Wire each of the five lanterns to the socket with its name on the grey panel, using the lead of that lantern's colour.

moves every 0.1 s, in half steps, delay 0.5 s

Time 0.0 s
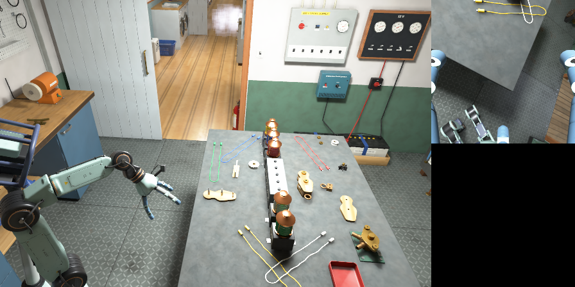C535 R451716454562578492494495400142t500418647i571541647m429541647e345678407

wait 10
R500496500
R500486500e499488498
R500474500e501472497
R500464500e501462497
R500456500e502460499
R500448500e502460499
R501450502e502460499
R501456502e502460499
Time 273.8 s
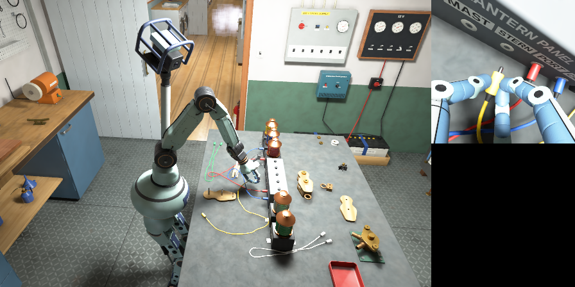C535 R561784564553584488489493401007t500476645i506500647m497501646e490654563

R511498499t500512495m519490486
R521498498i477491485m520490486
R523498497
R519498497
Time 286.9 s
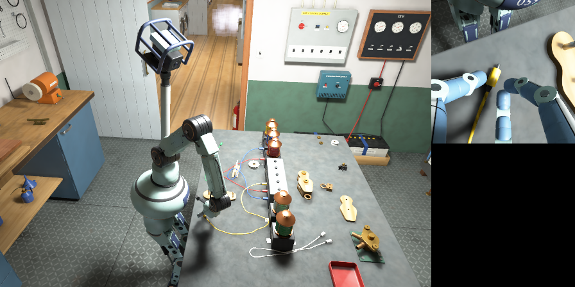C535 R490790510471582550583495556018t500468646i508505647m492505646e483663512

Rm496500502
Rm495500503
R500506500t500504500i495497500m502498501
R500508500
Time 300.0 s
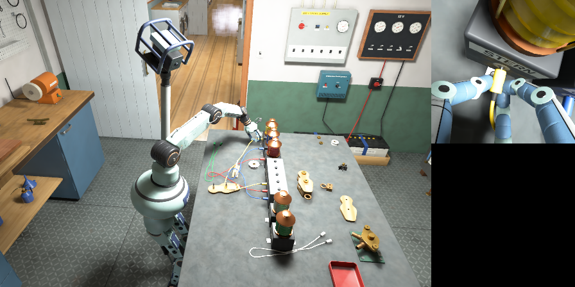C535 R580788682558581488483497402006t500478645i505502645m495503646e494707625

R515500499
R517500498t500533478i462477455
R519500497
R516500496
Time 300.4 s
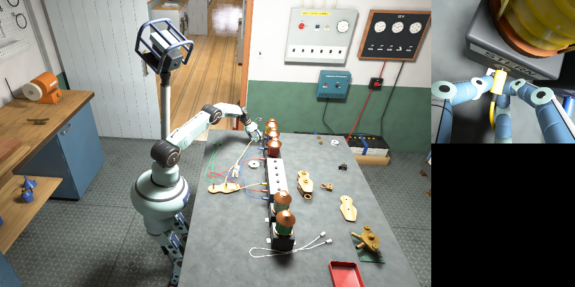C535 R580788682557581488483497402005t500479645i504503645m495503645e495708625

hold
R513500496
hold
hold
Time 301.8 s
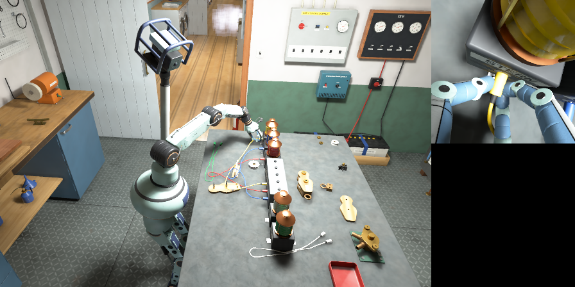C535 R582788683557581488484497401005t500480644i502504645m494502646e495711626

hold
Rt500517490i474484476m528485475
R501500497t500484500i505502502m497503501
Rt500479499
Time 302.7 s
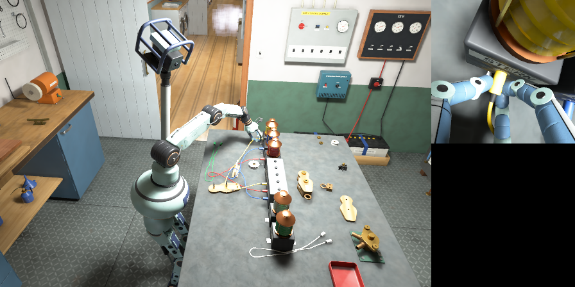C535 R581788682558581488483497401007t500477644i504502645m493502646e495709625

Rt500504501
hold
hold
hold
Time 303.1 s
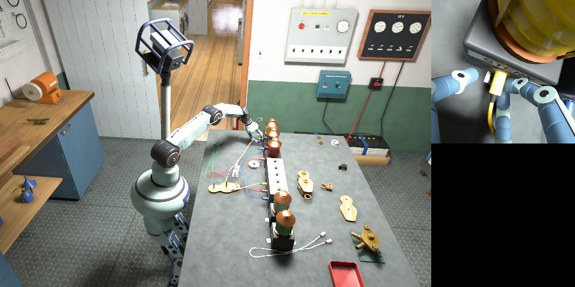C535 R581788682558581488483497402024t500460645i508505647m491505647e495709625

R493488499
R483474497
R466460499
R450448498
R430438485
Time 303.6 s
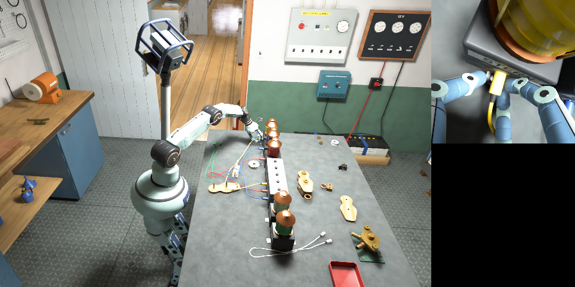C535 R581788682558581488483497402018t500468646i508505647m491505647e495709625

R418436469
R418436460
R427446460498502501500
R447462470
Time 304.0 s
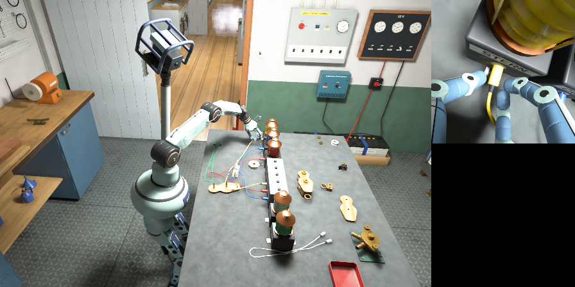C535 R577783682558581488483497402018t500468646i508505647m491505647e493702625

R468476480
R486488489
hold
R500502500
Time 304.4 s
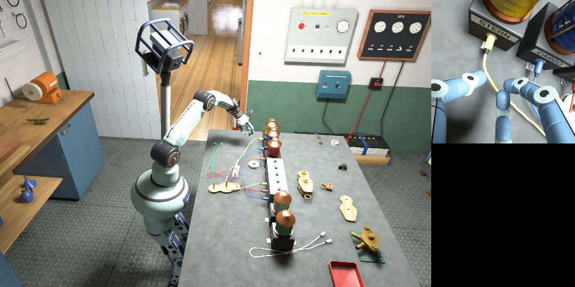C535 R561769676558580489483498401018t500468646i508505647m491505647e484680619

hold
hold
hold
Rt500497501i504502501m497502501
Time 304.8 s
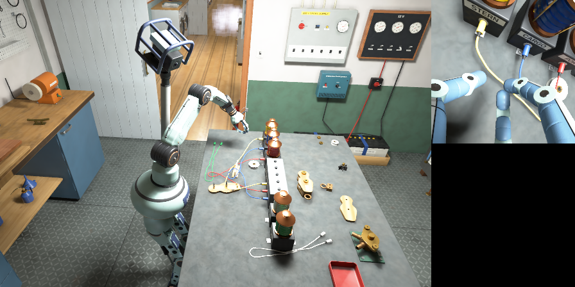C535 R552763671558580488483497402018t500468646i508505647m491505647e479671614

Rt500486504i519511506m482510506
Rt500470504i541523506m464521506
Rt500458500i547527502m452528501
Rt500466497i543524496m459524497
Rt500478496i530517493m469518494
Rm482510495
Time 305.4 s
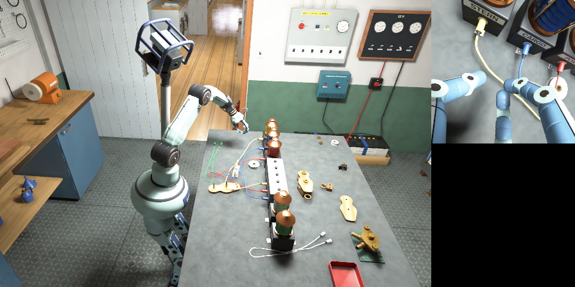C535 R552764671558581487482497402019t500468647i509505647m491505647e479671614

Rt500498499
Rt500498499i504502498
Ri502501499m498501499
Rt500499500
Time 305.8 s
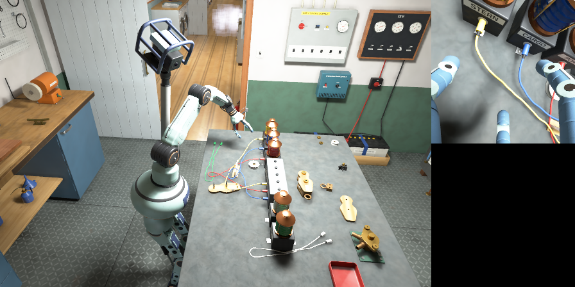C535 R552764671558581487482497402114t500427649i553531652m447531652e479671614

R499500498499496498500t500513500i489494500m510495499
R498500496495486494500m510494500
R496498491490476489500t500511500i490495500m509495500
R491498482487464487500t500507499i491495499m509495499
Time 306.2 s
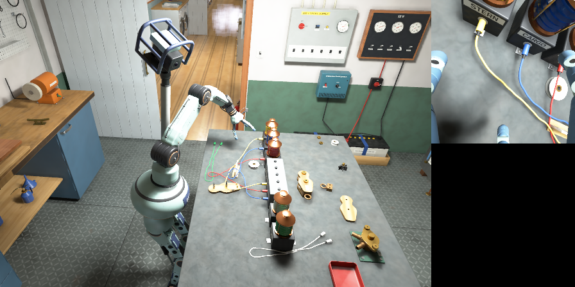C535 R552764671558581487482497402142t500419647i570540647m430540647e479671614

R489498474484456486500t500506500i490495500m510494500
R487496469484452486500t500505500i490494500m510494500
R486496467484452490500t500506500i489494500m510494500
R484496463485450492500t500507500i490494500m510494500
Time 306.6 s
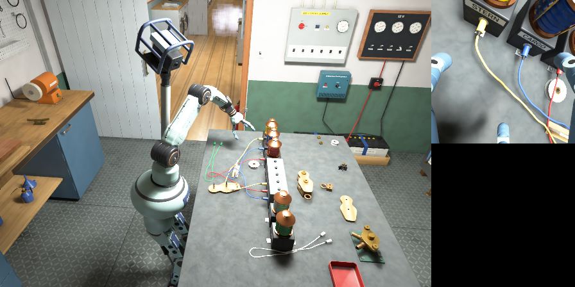C535 R552764671560579489487496401128t500428647i563536647m437536647e478670614

R485496461486452494500t500508500i490494500m510494500
R484494459487450495500t500508500i490494497m510494498
R482494455486450498500t500508500i490494493m510494494
R480494452485452501500t500509500i490494489m510494490
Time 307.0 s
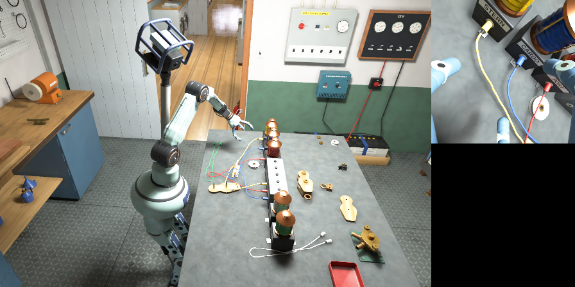C535 R550763666570572501517484403107t500436647i552530647m448530647e475663608

R480494450483452502500t500509500i489494489m511494488
R480494445483452502500t500512494i490494492m510494491
R475492436487462509500t500512490i490495496m510495495
R469492424491476518500t500512487i492495498m509495498
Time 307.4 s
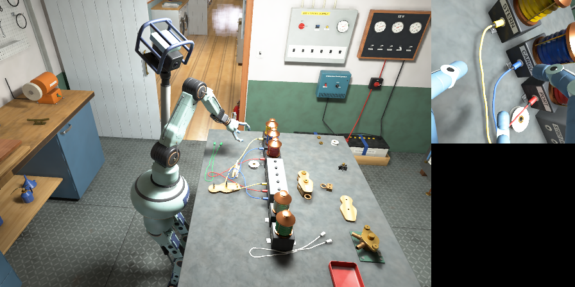C535 R547762658570569520550473418083t500445647i540523646m459523646e473655597

R473494431495486521500t500512491i495497500m505497500
R481498453497496517500t500509495i496497500m504497500
R490500471501500511500t500507498i496498500m504497500
R490502471500502509500t500505500
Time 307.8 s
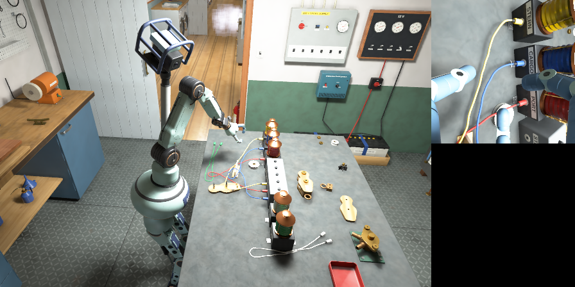C535 R541761648559573535576464446055t500456646i527515634m473516634e471648584

R483502448499504516500t500504500
R473500427498504523500t500507500
R468504413491498522500t500505498i495497497m505498497
R469508410487490518500t500503500i500499500m501500500
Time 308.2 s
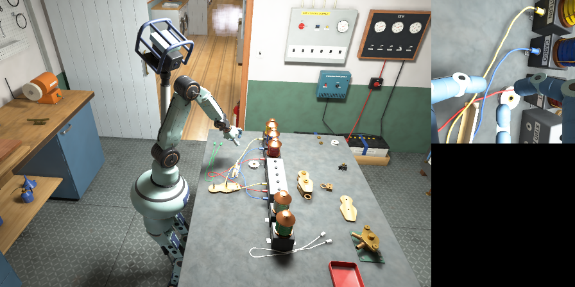C535 R535760634545581538586472457033t500471633i519511633m480511633e466643573

R473512413480482514500t500503498i494497497m506497497
R476514416472474512500t500501501i502501502m498501502
R479520417470474512500m498501501
R479524417470476512500
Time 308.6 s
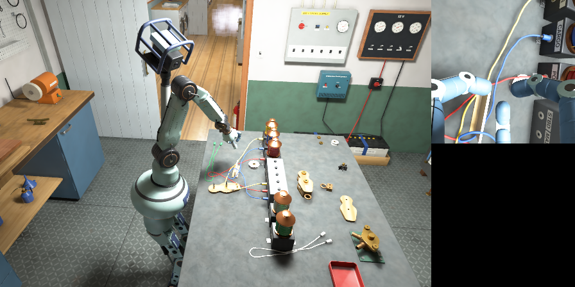C535 R531760623536586537588482456024t500477633i516510632m484509633e462641567

R479530417470478515500
R481536418470482517500
R485546425475486517500
R488552435479490517500
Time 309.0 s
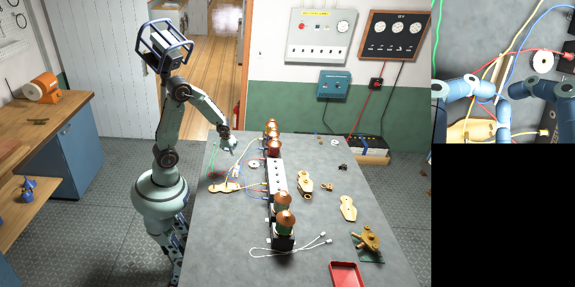C535 R525762606524593529593487466016t500482632i513507631m487507631e458640562

R492548453486496512500
R498536474
R499522489
R498508496
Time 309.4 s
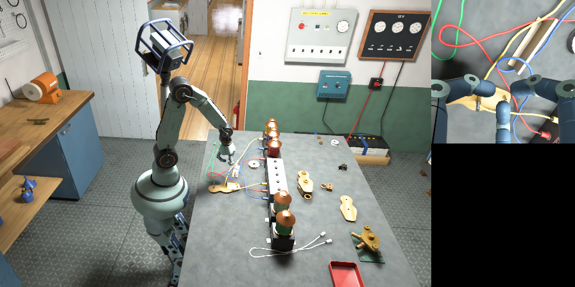C535 R519768585508599510599493487020t500482633i516509633m484509632e462641561

hold
hold
R499516498500498500500
R498534496500496500500
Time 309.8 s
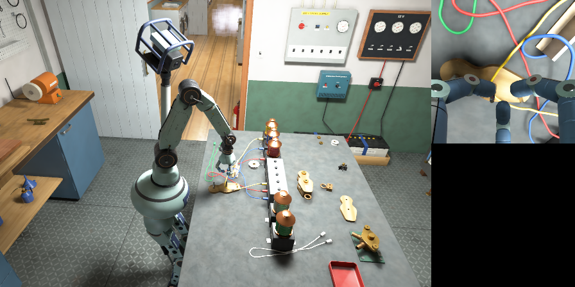C535 R517778575500600500600500492020t500482633i516509633m484509632e471644562

R498548496500494500500
R497552499
R497544499500498500500
R499532498
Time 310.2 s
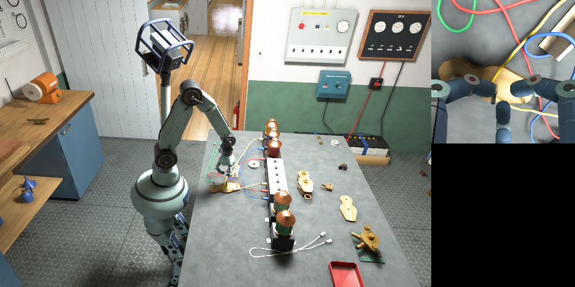C535 R517779574500600499600500492020t500482633i516509633m484509632e472644562

R500524500
R500520500
R500512500
hold
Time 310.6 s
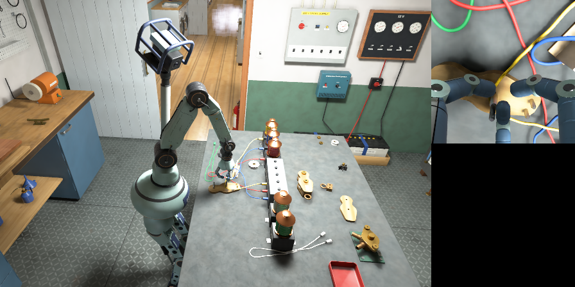C535 R516788574500600500600500495020t500482633i516509633m484509632e480648564

hold
hold
R500502500
R500506500
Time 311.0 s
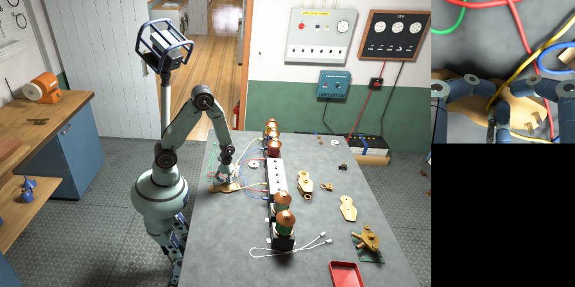C535 R516794574500600500600500496020t500482633i516509633m484509632e486652565

R500508500
R500506500
R500506500
R500506500
R500500500
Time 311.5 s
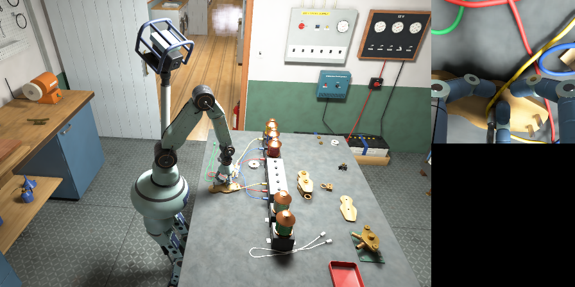C535 R516795574500600500600500496020t500482633i516509633m484509632e486652565

R500498500
hold
hold
hold
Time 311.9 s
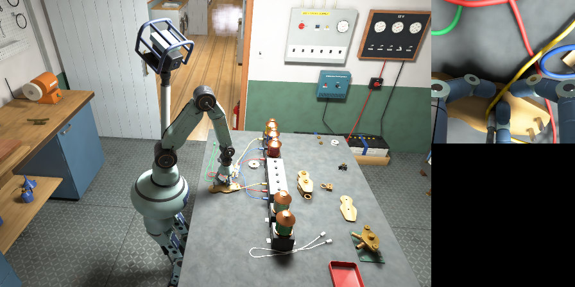C535 R516796574500600500600500496020t500482632i516509633m485509632e488653565

hold
R500502500t500505500i495497500m504497500
R500504500
R500504500t500505500
Rt500504500i495497499m504498500
R500504500t500503501i495497500m504498501
Rt500503501i499500500
Rt500504501i499500499m503497501
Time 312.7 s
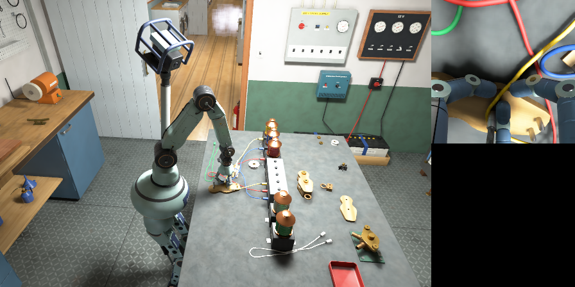C535 R516796574500600500600500496016t500484632i514508633m486508632e487653565

Rt500504500m504497500
Rt500505500
Rt500500499m504497500
Rt500501499i497498498m501498499
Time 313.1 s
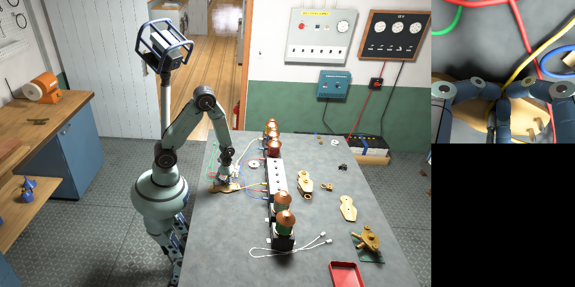C535 R516796574500600500600500496008t500488632i511506634m490507632e488653565

Rt500503498i494496496m504496497
Rt500506497i491494494m507496495
Rt500507496i491494493m508495494
hold
R500502500
hold
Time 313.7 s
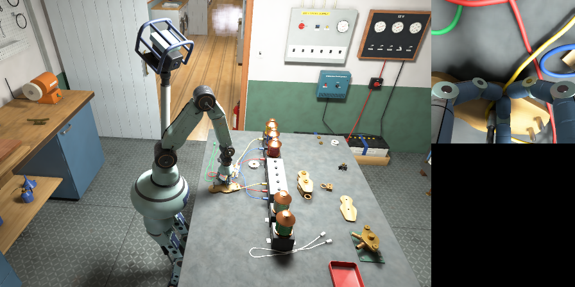C535 R516796573500600500600500496006t500490633i512507634m492505633e487653565

R500500500
hold
R499498498t500505497i493496495m506495495
R499496498t500503498i496498497m504497497
R500492500i497498498
R500488500
R500482500
R500474500
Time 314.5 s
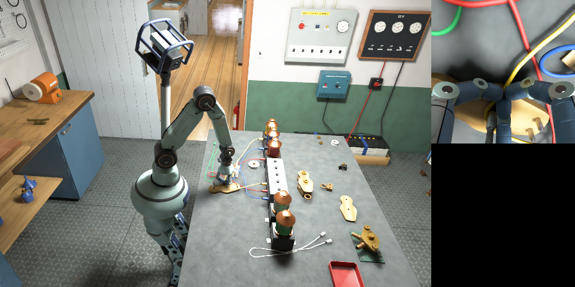C535 R516796574500600500600500496003t500491632i509506632m492506633e487653565

R499466498
R496460497
R497458495
R497456495
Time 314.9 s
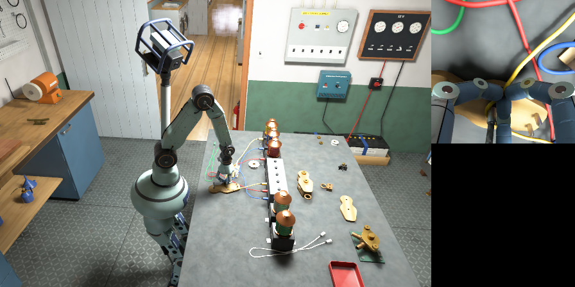C535 R516794574500600500600500496004t500491633i509506632m492506633e486652565

R499458494
R499462494
R500470496
R499478498
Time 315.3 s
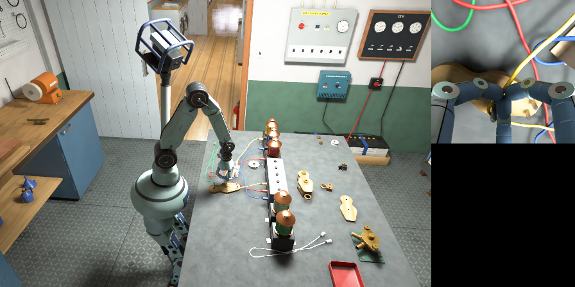C535 R516786573500600500600500496003t500491633i509506632m492506633e479648563

R500488500
hold
hold
hold
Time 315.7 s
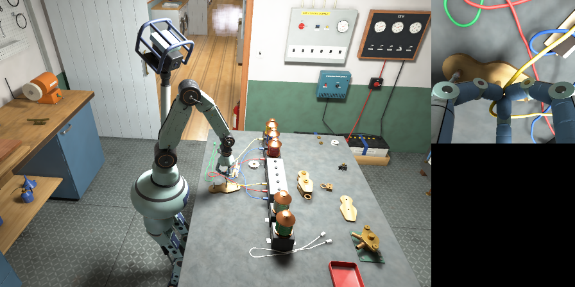C535 R516778572500600500600500495004t500491633i509506633m492506633e470644561

R500500518
R497500539
R496504560
R495512572
R494530570
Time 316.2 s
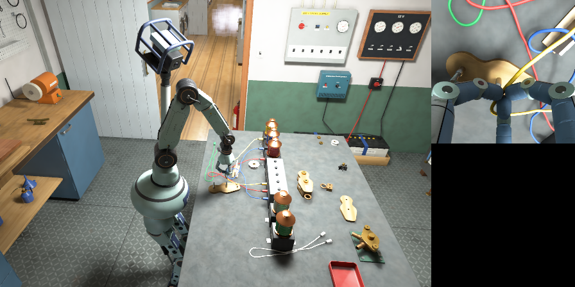C535 R516775572500600499600500495004t500491633i509506633m492506633e468643560

R494546561i496497497
R494558541t500504497m505496496
R495562525t500505497i495497496m506495495
R496552511i495496496m507495495
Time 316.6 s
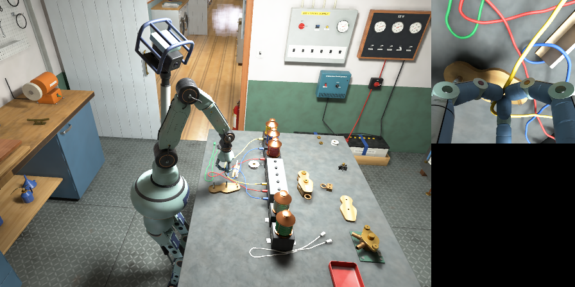C535 R515776579500600499600500496003t500491633i509506633m492506633e468643563

R498536505t500506496i494496495m507494494
R498518501
hold
hold
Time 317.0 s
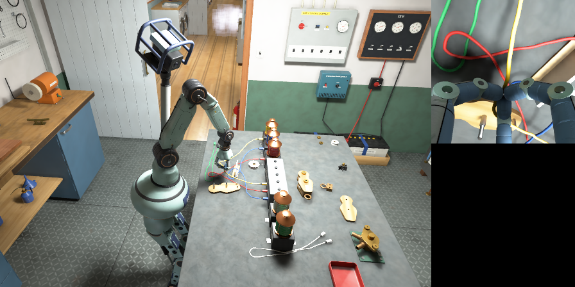C535 R514785592500600499600500496003t500491633i508505632m492506633e477648571

hold
Rt500504497i496497496m506495495
Rt500497499i502501499m499499498
Rt500489500i509505500m491504499
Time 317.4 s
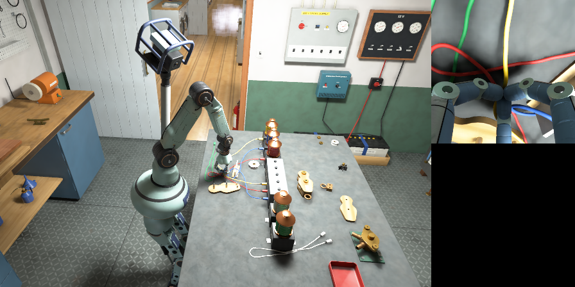C535 R514793594500600499600500496002t500491632i508505632m492506633e483652575

Rt500487500i512507501m488506500
Rt500488501m487506502
Rt500494500i506503501m493503501
Rt500498500
hold
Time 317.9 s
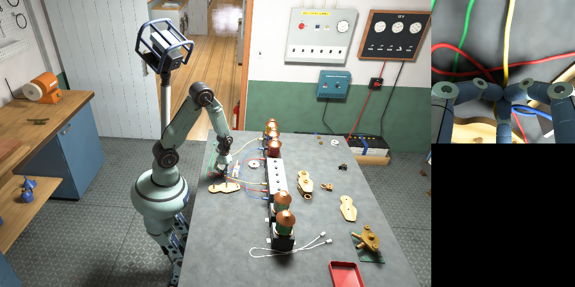C535 R514793594500600500600500496004t500489632i508505631m492506632e483652575

Rt500501500
R500498500m501500500
R500492500
R500486500
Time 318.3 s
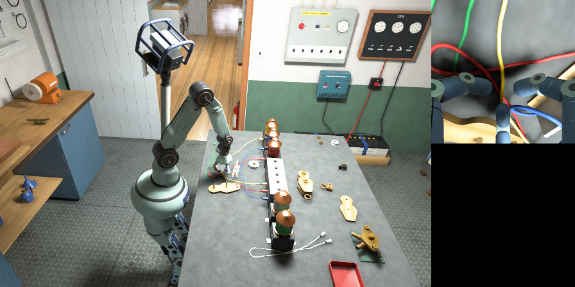C535 R514793594500600500600500496030t500476632i520511632m480511633e483652575

R501472497
R502454490
R503444474
R506444454
R509454437
R510470426
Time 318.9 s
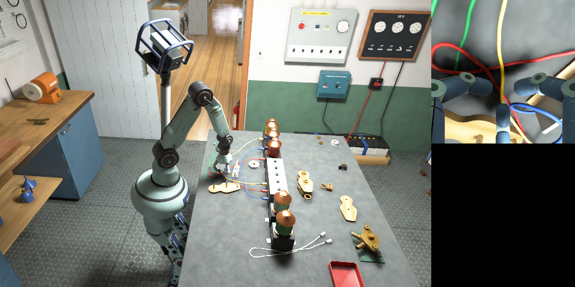C535 R514791594500600500600500496029t500477632i520511632m480511632e482651574

R510486421
R508502422
R506510432
R505512451
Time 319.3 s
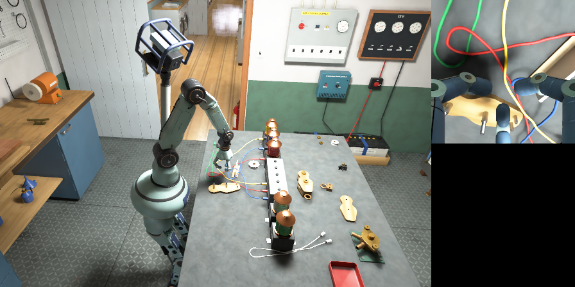C535 R515780588500600500600500496029t500477632i520511632m481511632e473645568

R503508470
hold
hold
hold
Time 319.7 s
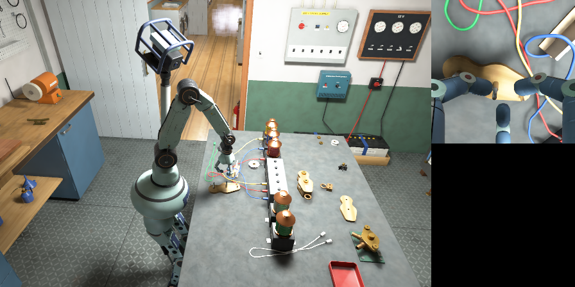C535 R517777572500600500600500496029t500477632i520511632m481511632e469643560

R502516499
R502534499
R502542499
R502540499
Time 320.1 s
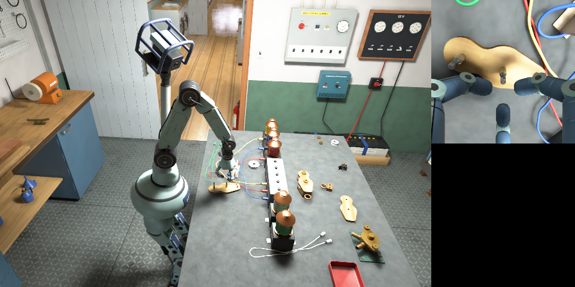C535 R517778564500600500600500496029t500477632i520511632m481511632e471644558

R499536498
R497530499
R500516500
hold
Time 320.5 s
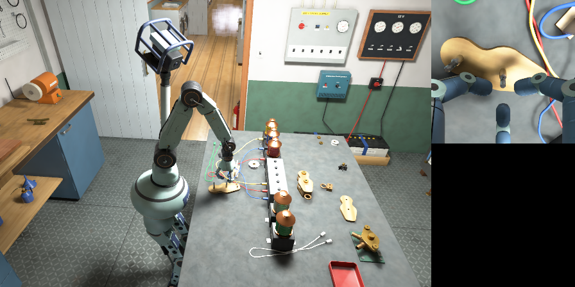C535 R517782564500600500600500496029t500477632i520511632m481511632e474645559

hold
hold
Rt500505500i496498500m504498500
hold
